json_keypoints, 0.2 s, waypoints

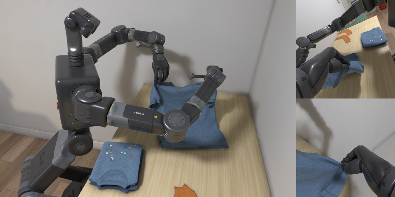R 666 -78 240, 33 41 -85, 44 73 52, 0, tips 14 39 124, 22 51 126, 2 48 125, -12 47 122, -28 49 110. L 396 -4 250, -12 -12 -99, 9 99 -13, 0, tips 12 -43 125, 22 -49 125, 7 -54 128, -13 -47 121, -28 -49 109. Base. Camera 23 -952 791, 28 80 -54, 94 -33 -1
{"right": {"points": [627.1, -126.6, 342.8, 662.0, -85.2, 235.2, 670.8, -70.5, 245.6], "thumb": [14.3, 39.1, 124.2], "index": [22.1, 50.9, 125.9], "middle": [2.1, 48.1, 125.1], "ring": [-12.3, 46.8, 121.6], "little": [-28.0, 48.9, 109.5]}, "left": {"points": [410.4, 10.2, 368.6, 397.3, 6.2, 249.0, 395.5, -13.6, 251.5], "thumb": [11.6, -42.9, 125.2], "index": [21.8, -49.5, 125.4], "middle": [7.1, -53.9, 127.6], "ring": [-12.9, -47.1, 121.2], "little": [-27.8, -48.5, 109.0]}, "base": [0.0, 0.0, 0.000]}

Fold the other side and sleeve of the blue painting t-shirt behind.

{"right": {"points": [633.7, -98.9, 320.2, 668.0, -58.7, 212.0, 677.2, -44.1, 222.2], "thumb": [19.9, 76.4, 104.0], "index": [18.1, 27.2, 114.0], "middle": [5.2, 38.2, 119.0], "little": [-27.9, 48.9, 109.5]}, "left": {"points": [414.3, 37.1, 345.0, 402.8, 34.4, 225.1, 401.6, 14.5, 227.4], "thumb": [20.6, -84.9, 102.8], "index": [18.2, -26.5, 114.0], "middle": [4.9, -39.1, 119.5], "ring": [-12.9, -47.4, 121.6], "little": [-27.7, -49.1, 109.0]}}
